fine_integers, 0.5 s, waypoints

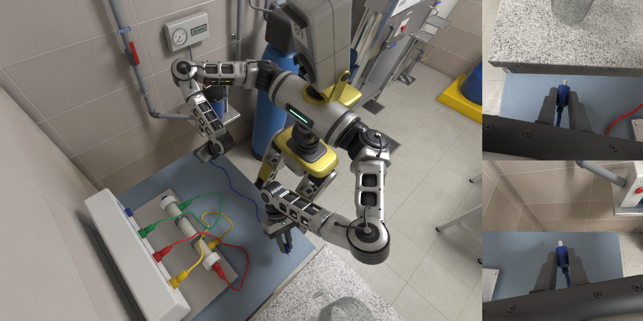R 362 -260 89, 17 -64 -75, -97 -25 0, 19. L 361 244 76, 16 62 -77, 98 -22 3, 19. Base. Camera 653 303 911, -40 -42 -82, -76 65 4
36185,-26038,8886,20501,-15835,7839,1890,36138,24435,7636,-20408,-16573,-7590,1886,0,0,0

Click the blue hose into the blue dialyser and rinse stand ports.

39173,-25520,12126,23614,-12231,9333,0,38326,19230,11481,-23072,-15156,-8666,0,7,1,0
